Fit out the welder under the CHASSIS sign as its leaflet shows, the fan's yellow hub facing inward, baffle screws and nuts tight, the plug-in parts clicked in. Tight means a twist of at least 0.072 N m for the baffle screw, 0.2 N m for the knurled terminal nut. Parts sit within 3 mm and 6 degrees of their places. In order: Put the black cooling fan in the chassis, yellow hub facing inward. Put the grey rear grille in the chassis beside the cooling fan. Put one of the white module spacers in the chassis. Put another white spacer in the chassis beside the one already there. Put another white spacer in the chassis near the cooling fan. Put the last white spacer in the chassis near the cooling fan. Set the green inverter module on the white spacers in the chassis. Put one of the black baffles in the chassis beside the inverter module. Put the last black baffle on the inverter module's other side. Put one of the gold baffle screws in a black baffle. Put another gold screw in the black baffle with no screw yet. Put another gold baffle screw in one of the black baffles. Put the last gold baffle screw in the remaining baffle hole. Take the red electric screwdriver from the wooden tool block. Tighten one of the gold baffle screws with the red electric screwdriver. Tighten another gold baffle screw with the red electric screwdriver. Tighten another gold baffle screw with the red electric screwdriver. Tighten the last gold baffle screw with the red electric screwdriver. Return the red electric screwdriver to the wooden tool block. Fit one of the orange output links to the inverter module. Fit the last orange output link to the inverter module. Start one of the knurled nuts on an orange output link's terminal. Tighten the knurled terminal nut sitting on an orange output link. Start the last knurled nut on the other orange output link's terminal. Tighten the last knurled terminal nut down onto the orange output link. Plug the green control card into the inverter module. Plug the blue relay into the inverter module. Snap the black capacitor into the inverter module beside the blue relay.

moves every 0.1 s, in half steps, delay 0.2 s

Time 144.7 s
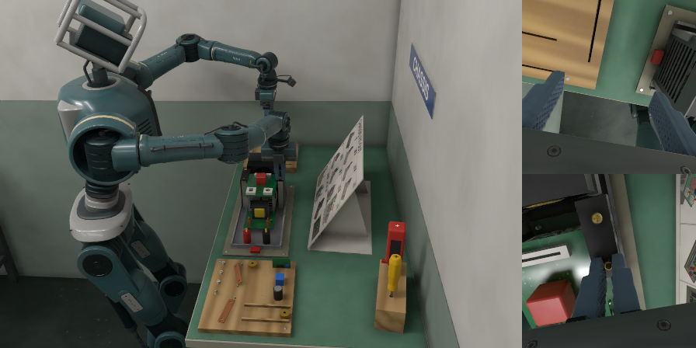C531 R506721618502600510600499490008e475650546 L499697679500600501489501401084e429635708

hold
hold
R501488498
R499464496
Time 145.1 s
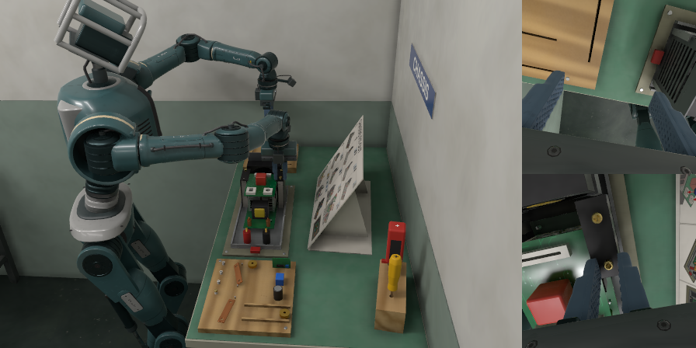C531 R506721618502600510600499490018e475649546 L499697679500600501489501401084e429635708

R488452478
R474458447
R465474421
R460500409
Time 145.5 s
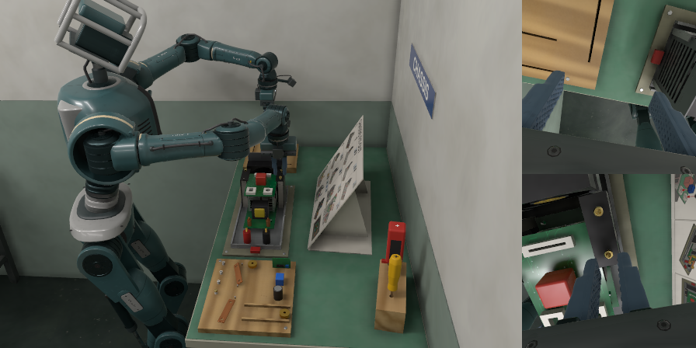C531 R504714615502600510600499490018e476644538 L499697680500600501489501401084e429635708

R458520409
R458528409500500500500
R458530409
R457530406
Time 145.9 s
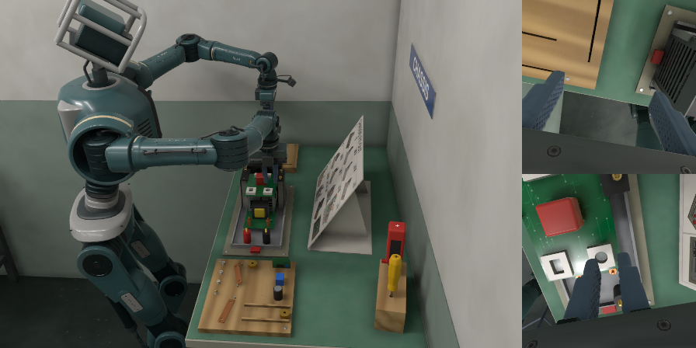C531 R496714596503599510600498490018e474643517 L499697679500600501489501401084e429635708

R458530407e469502414
R458530409e464502417
R458530409502500501500e455508412
R458530407e449510412
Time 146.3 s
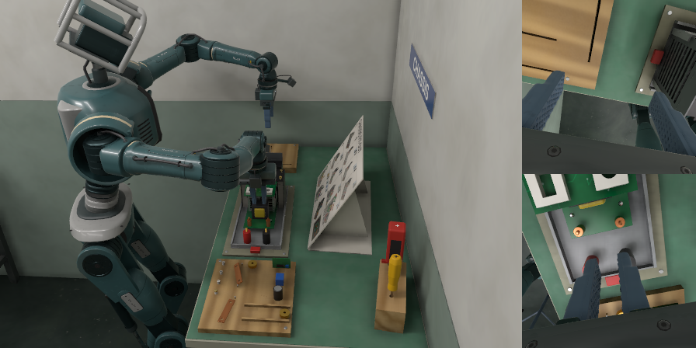C531 R486720576503599510599498490018e468644498 L499697679500600501489501401084e429635708

R457530406e442508419
R457528410
R458530409
R458530409
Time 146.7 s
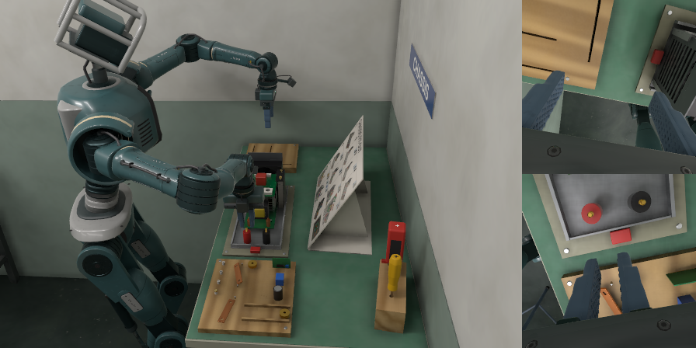C531 R477727556503599512600499490018e455646479 L499697679500600501489501401084e429635708

R458530407
R458528409
R458530409
R458528409
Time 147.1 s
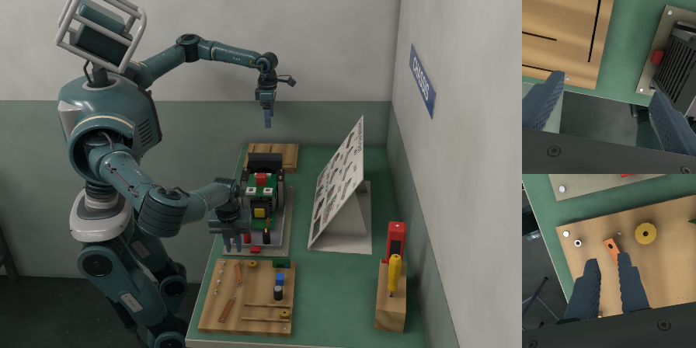C531 R467733536502599512599499490018e436648465 L499697679500600501489501401084e429635708

R461526418
R470520437
R482514461
R492506483
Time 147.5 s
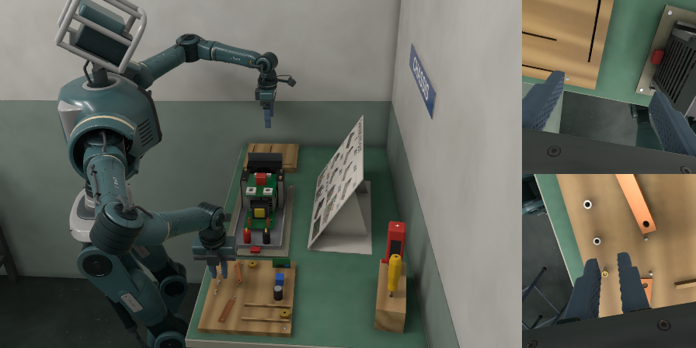C531 R459738518503599512599499490018e417648457 L498697679500600501489501401084e429635708

hold
R502500501502500501500
hold
hold
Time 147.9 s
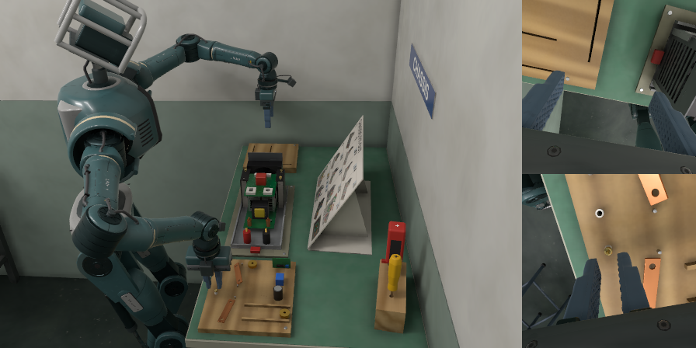C531 R457740514502599512600499490018e415648457 L499697679500600501489501401084e429635708

hold
hold
hold
R499500502
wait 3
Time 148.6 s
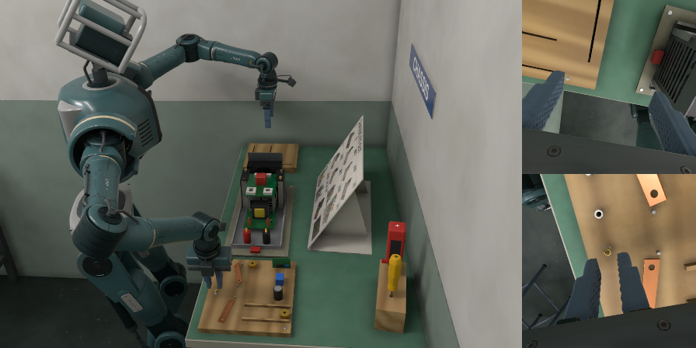C531 R457740515502599513599499490018e415648457 L499697679500600501489501401084e429635708

R499514502
R499528504
R498532506498502501500
R501526504
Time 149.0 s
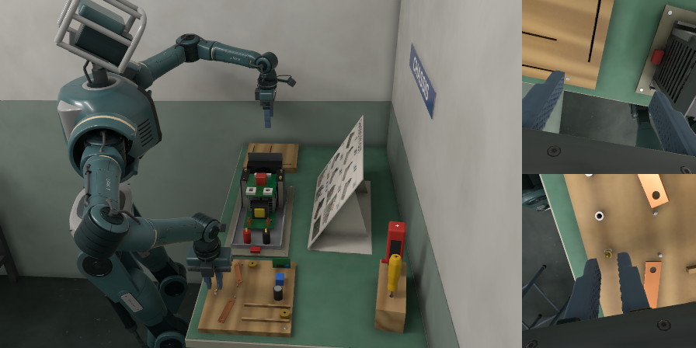C531 R457743515502599513600499490018e417649457 L499697679500600501489501401084e429635708

R499516502500500500500
hold
hold
R500498500500500500496
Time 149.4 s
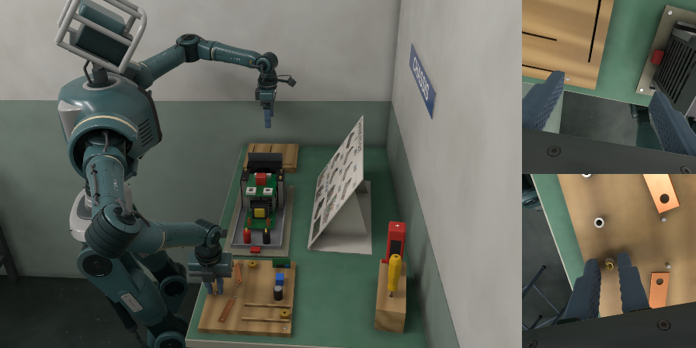C531 R457746516502599512599499490018e420650458 L499697679500600501489501401084e429635708

hold
hold
R500500500500500500496
hold
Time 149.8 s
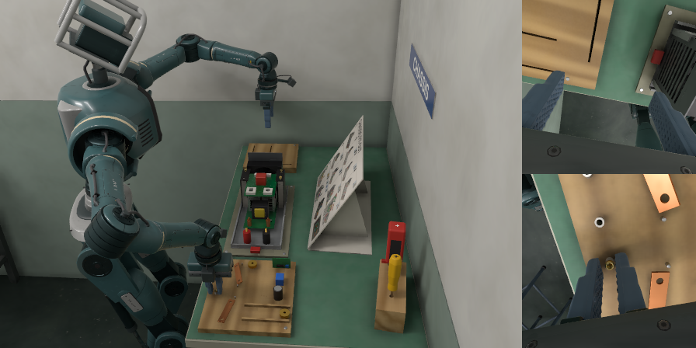C531 R457746516502599512599499490014e420650458 L499697679500600501489501401084e429635708

R500500500500500500497
hold
hold
hold
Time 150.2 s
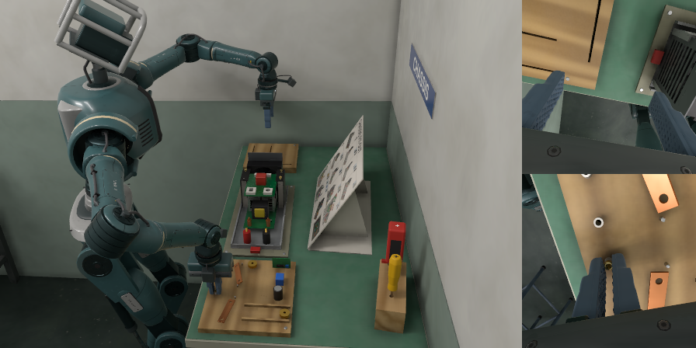C531 R457746516502599512599499490008e420650458 L499697679500600501489501401084e429635708

hold
R498488499
R499472502
R502456513
R504448528
R509456561
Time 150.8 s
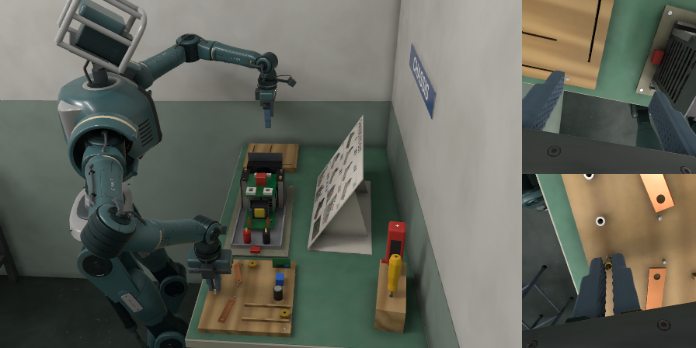C531 R457741517502599512599499490008e418649458 L498697679500600501489501401084e429635708

R517468590
R520476602500500500500
R518478601e604500551
R516476603
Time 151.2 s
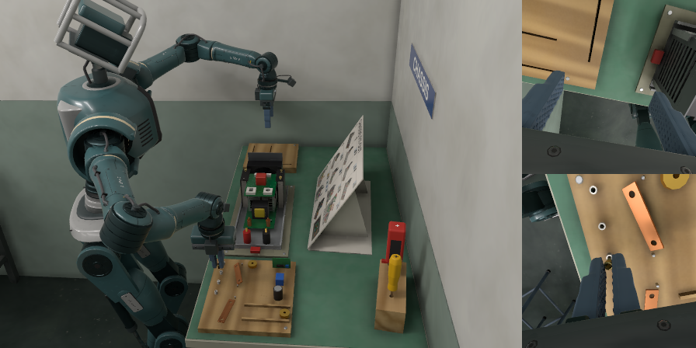C531 R460733533502599512599499490008e432650463 L499697679500600501489501401084e429635708

R518476603
R518476603
R518476603502500499500
R518476601e571492585
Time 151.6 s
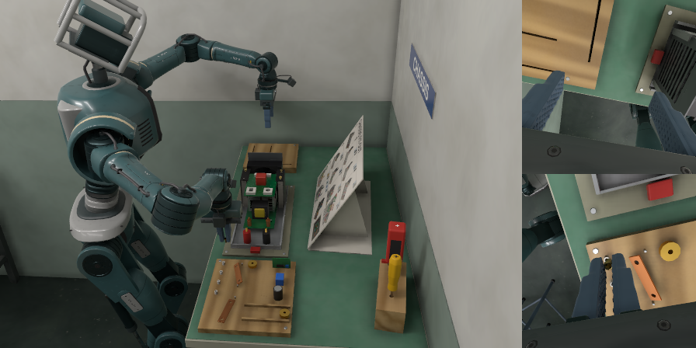C531 R464728556502599512599500490008e454650479 L499697679500600501489501401084e429635708

R516476601
R516474601
R518474603
R518476603
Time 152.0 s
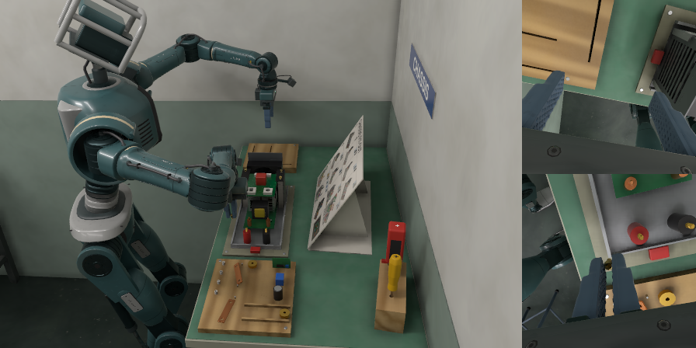C531 R468723577502599512599499490008e468649498 L499697679500600501489501401084e429635708

R516476601
R516476601
R517476599
R516476601
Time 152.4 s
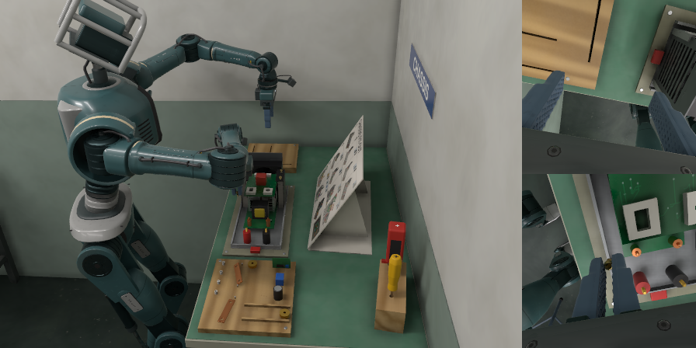C531 R472718599502599512599499490008e475648520 L499697679500600501489501401084e429635708

R514478596e503492590
R510496572e499494568
R509512542e497508539
R505512518e498512514
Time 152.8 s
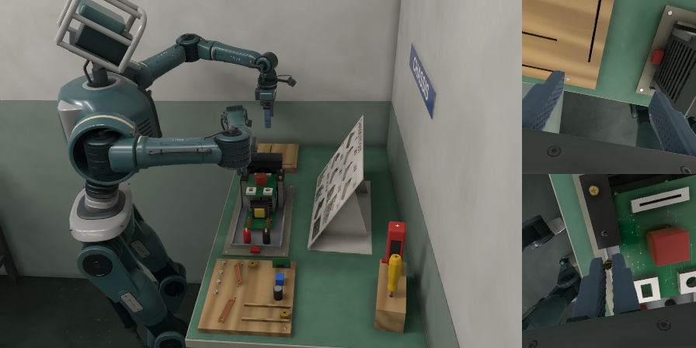C531 R475714619503599512599499490008e476647538 L499697680500600501489501401084e429635708

R503504505502500501500e499504502
Re501498498
hold
hold
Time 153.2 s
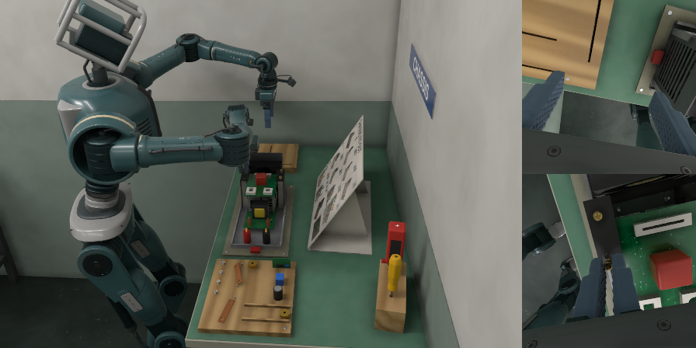C531 R476716621502599512599499490008e475648541 L498697679500600501489501401084e429635708

R498508499
R496514499
R498514499
R500512500
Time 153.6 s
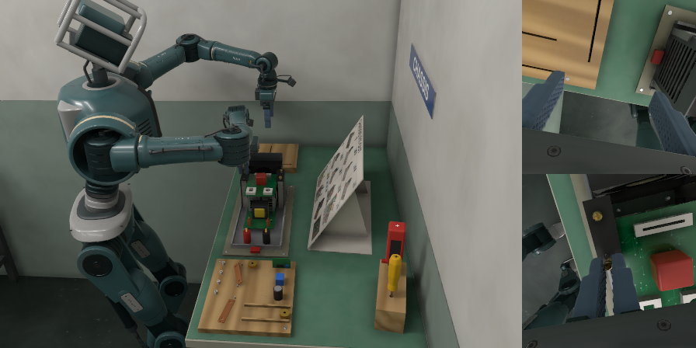C531 R476717621502599513599499490008e475649541 L499697679500600501489501401084e429635708

R500510500
R500510500
R500510500
R499508502
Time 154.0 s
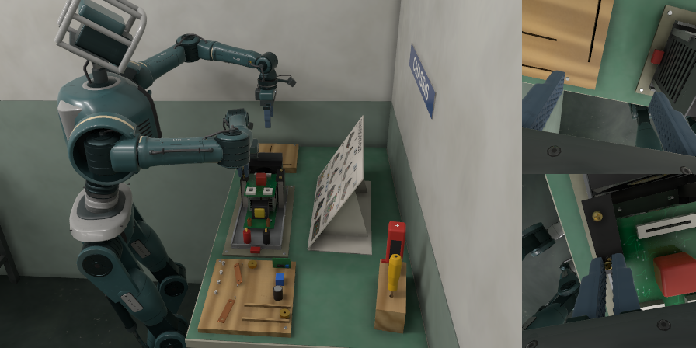C531 R476719621502599513599499490008e475650541 L499697679500600501489501401084e429635708

R500504500
R500502500
hold
R500500500498500501500
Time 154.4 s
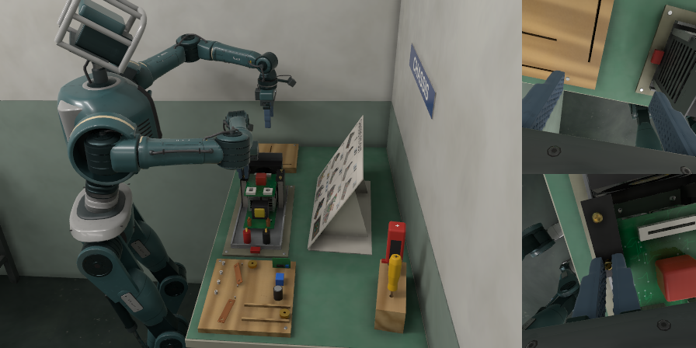C531 R475721621502599513599499490008e475651541 L499697679500600501489501401084e429635708

hold
R500500500500500500500
R500500500500500500510
R500500500500500500500
hold
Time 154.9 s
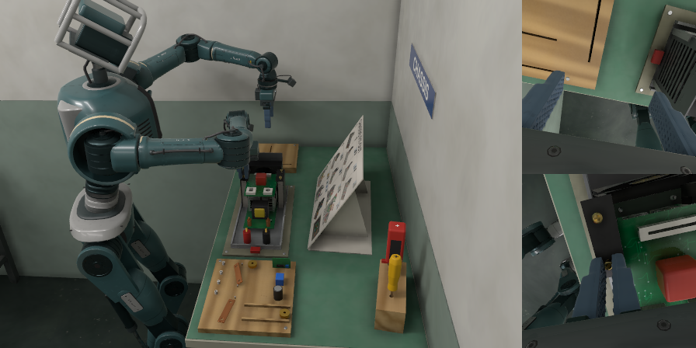C531 R475721621502599512599499490009e475651542 L499697679500600501489501401084e429635708

hold
R501498498
R501484498
R500470500
R500466500
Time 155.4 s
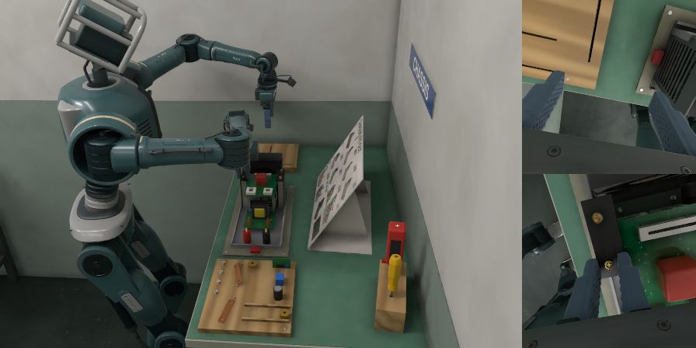C531 R475720621502599512599499490018e475650541 L499697679500600501489501401084e429635708

R500472500
R500484500
R498494499
hold
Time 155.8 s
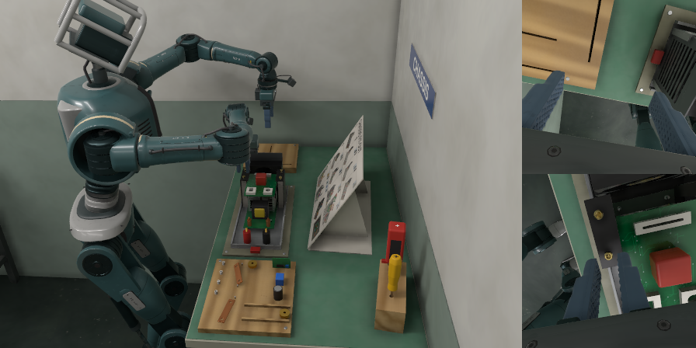C531 R476714621502599512599499490018e475647541 L499697679500600501489501401084e429635708

hold
hold
B501497508
B503490523
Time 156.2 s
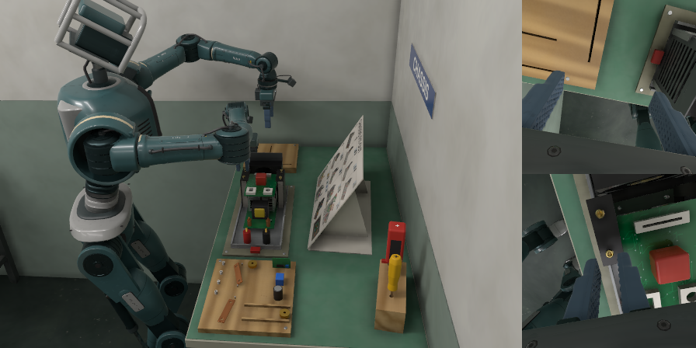C531 R475713621502599512599499490018e475647541 L499697679500600501489501401084e429635708

B505483540
B507478553
B508474563
B509472568
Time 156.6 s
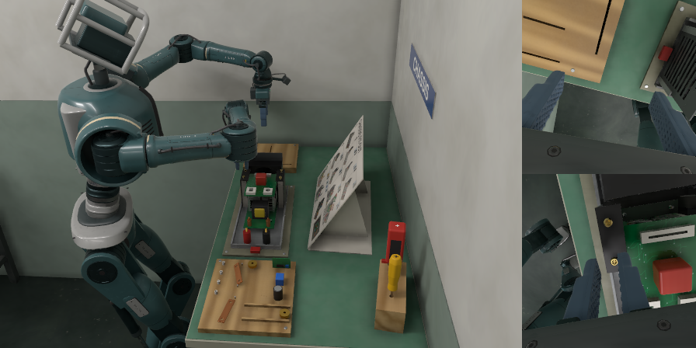C531 R474713625501599512600499500018e483647545 L491697686500600501500501400084e419635707

B509472568
B508474564
B507477556
R499500502 B505482544
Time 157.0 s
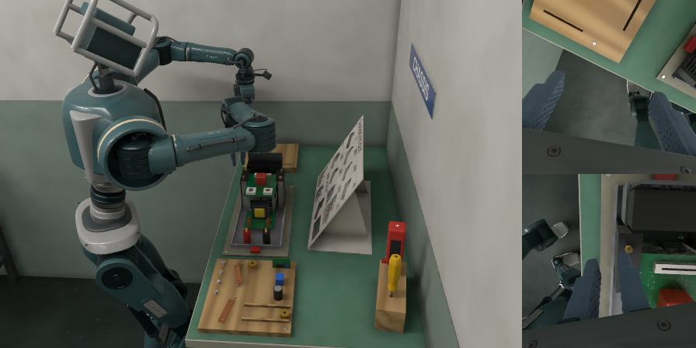C531 R470713633498599512598499521018e495647556 L475697695500600501520501402084e400635701

B503488530
B501495513
hold
hold
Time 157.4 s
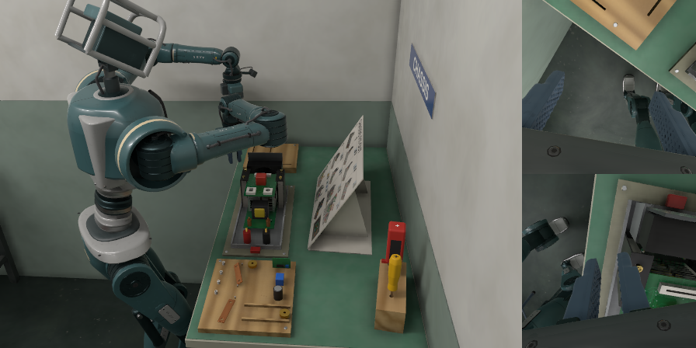C531 R468713636497599512595499530018e500647562 L466697698500600501529501404084e391635697

hold
hold
R518496480500504500540
R537492459498508499540
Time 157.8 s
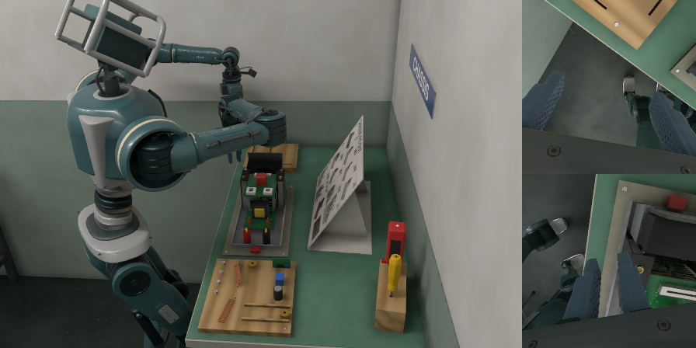C531 R468713636497599512596499530018e500647562 L466697698499600501529501404084e392635698

R558486438498510499540
R567484426498512499533
R570484423498512501500
R571484421496512501500
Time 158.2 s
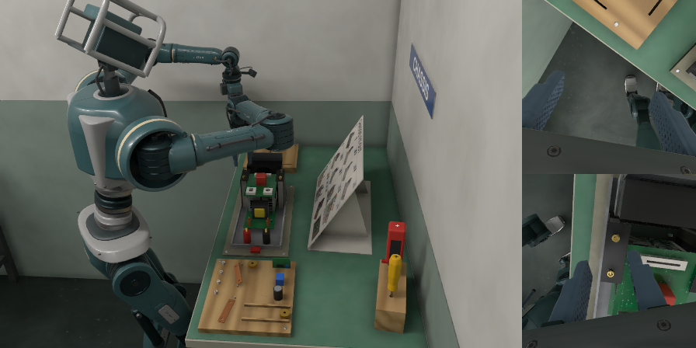C531 R479711624498599511597499523045e506645548 L466697698499600501529501404084e392635698

R574484419496514499500
R574484419496514499500
R571484421496514501500
R571484421496514501500e499488416
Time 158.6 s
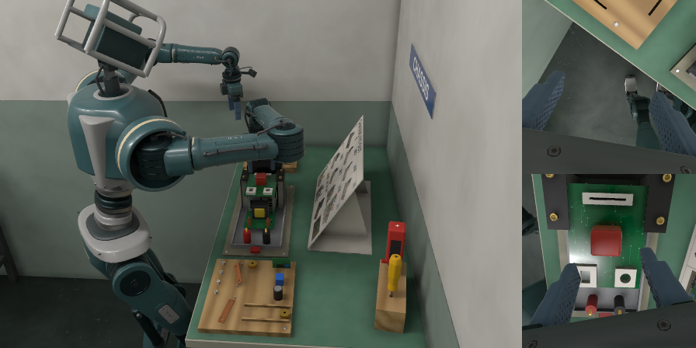C531 R494707607499600509599500513060e509643529 L466697698499600501529501404084e392635698

R571484421498514499500e494486421
R571484421498514499500
R571484421496512501500
R573482421496512501500
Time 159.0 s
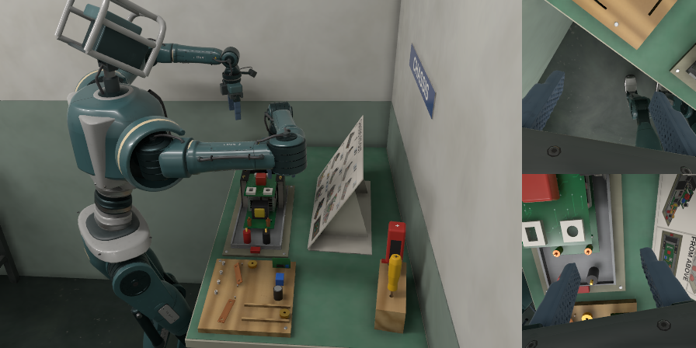C531 R510704589500600507600500502060e508641511 L466697698499600501529501404084e392635698

R573484421496514499500
R571484421496514499500
R571484421498514499500
R571484421498514501500e483490460
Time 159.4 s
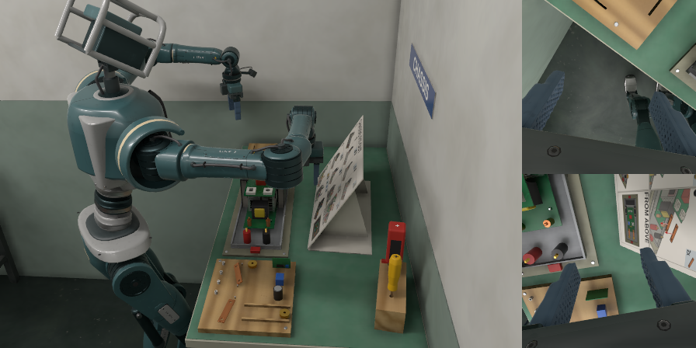C531 R526700572500600505600500493060e505641498 L466697698500600501529501404084e392635698

R571486421496514501500
R572486419496514499500
R572490419498512499500
R571490421498510499500
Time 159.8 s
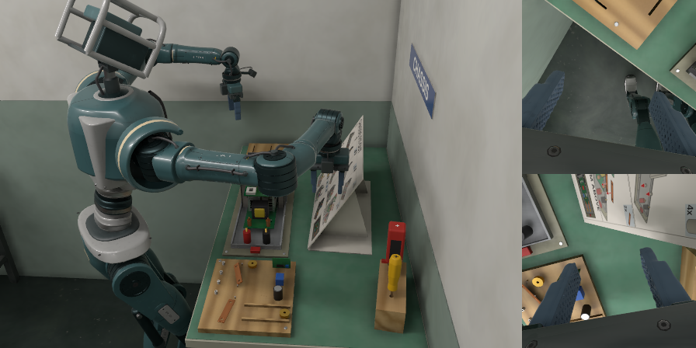C531 R541697555500600503598500482060e501640490 L466697698499600501529501404084e392636698

R571492421498508501500
R570492423
R571492421
R571492421
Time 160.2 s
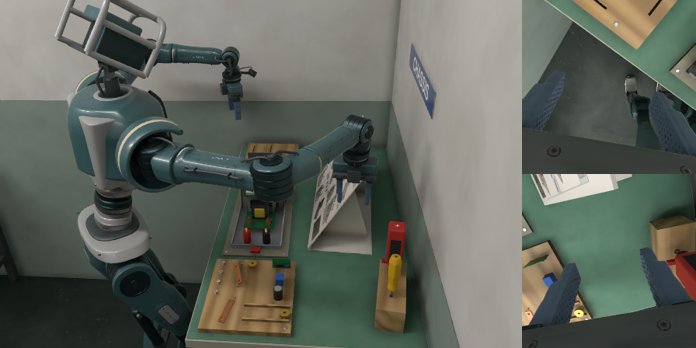C531 R557695537500600502597501477060e500640487 L466697698500600501529501404084e392636698

R570492423
R569494426
R557496442
R541496458
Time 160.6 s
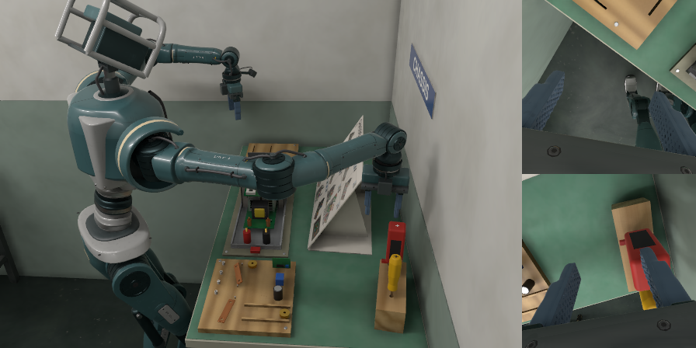C531 R572693520500600502597501477060e502640492 L466697698499600501529501404084e392636698

R523498478
hold
hold
hold
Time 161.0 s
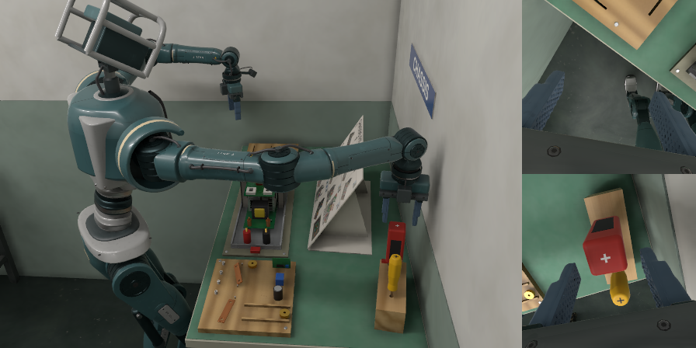C531 R578693514500600501597500477060e504640497 L466697698499600501529501404084e392636698

R496526499501502498500
R492552498499504496500e488512471
R494570498
R499570502
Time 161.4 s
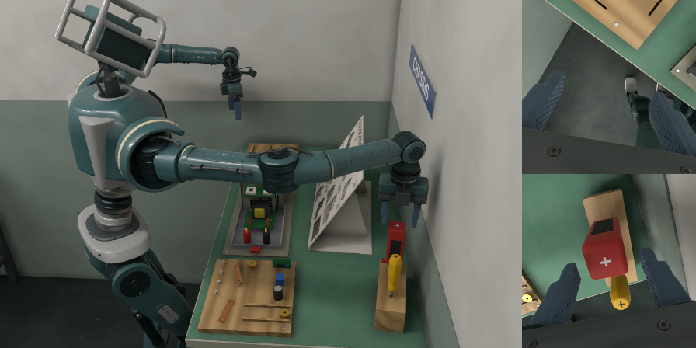C531 R577698514502600501597498475060e503642494 L466697698499600501529501404084e392635698

R501560502
R502546501
R502538501
R501534502
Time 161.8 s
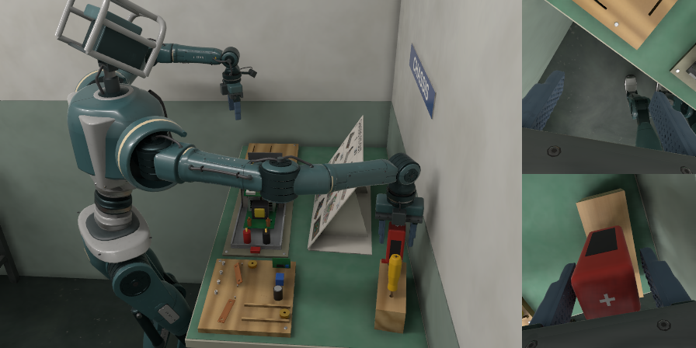C531 R577711514502600501597498475060e504647495 L466697698499600501529501404084e392635698

R500522500
hold
R500500500
R499500502501500498460
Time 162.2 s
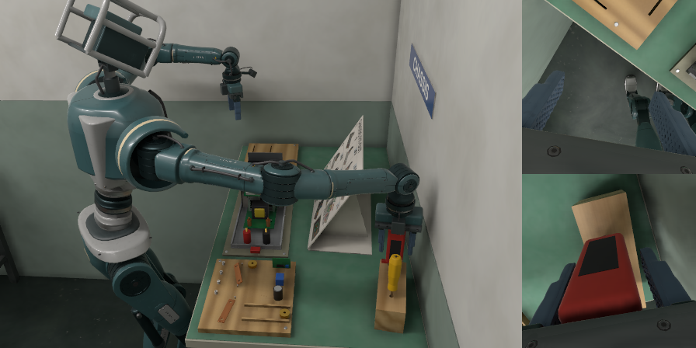C531 R577716514502600501597498475060e504649495 L466697698499600501529501404084e392635698

R499500502500500500460
R501500498500500500460
R500500500500500500460
R502500499500500500490
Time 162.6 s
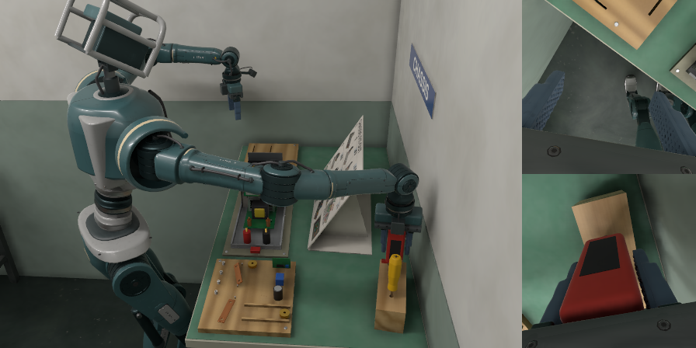C531 R577716514502600501597498475042e504649495 L466697698499600501529501404084e392635698

R502500499500500500490
R500500500499500498490
R500500500
hold
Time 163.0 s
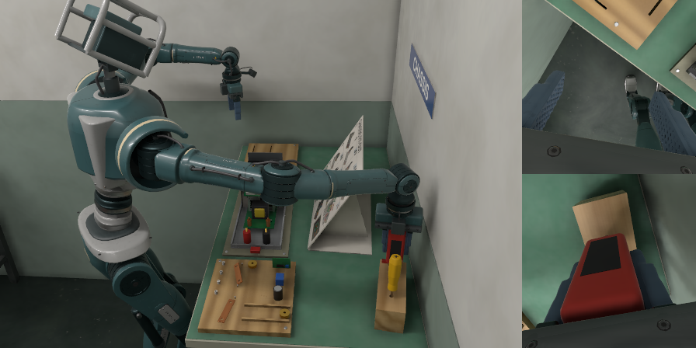C531 R577716514502600501597498475042e504649495 L466697698499600501529501404084e392635698

hold
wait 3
R502472499
R502444499
R501420498
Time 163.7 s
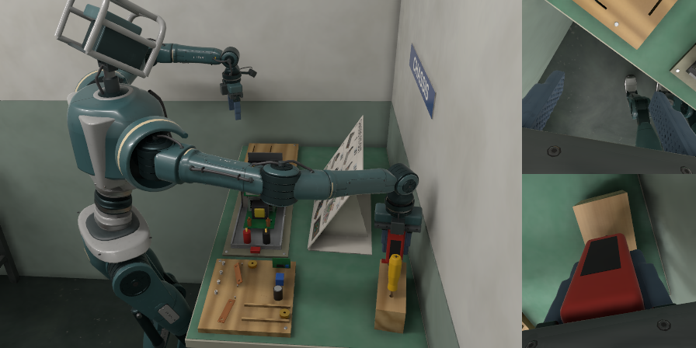C531 R577716514502600501597498475042e504648495 L466697698499600501529501404084e392635698

R498412499
R491410510
R483414524
R466426544
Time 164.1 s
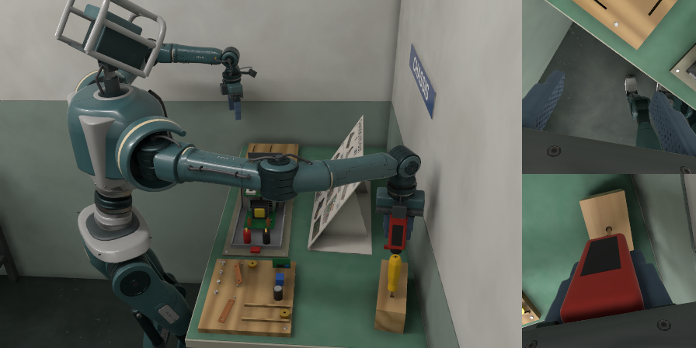C531 R577699514503600501597497475042e503641493 L466697698499600501529501404084e392635698

R454434566
R447440574
R447440576e498474501
R447442576501500502500e500472508
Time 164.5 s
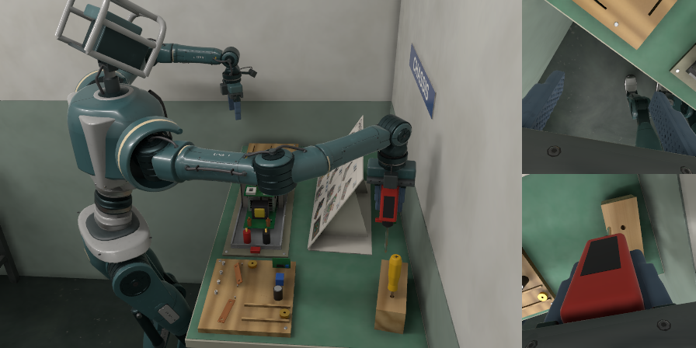C531 R569684525503600501597497475042e501636490 L466697698499600501529501404084e392635698

R447442576
R448440577
R447442576
R446452578
